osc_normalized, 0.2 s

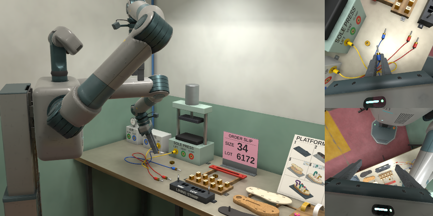R 358 -57 602, 0 0 -100, 0 100 0, 128. L 546 424 94, 35 -15 -93, -40 -92 0, 14. Base. Camera 82 -1548 832, 24 94 -23, 97 -25 0

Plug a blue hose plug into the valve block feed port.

[0.000, 0.003, 0.000, 0.000, 0.000, 0.000, -1.00, -0.090, 0.223, 0.015, -0.004, 0.003, 0.220, 1.00, 0.000, 0.000, 0.000]
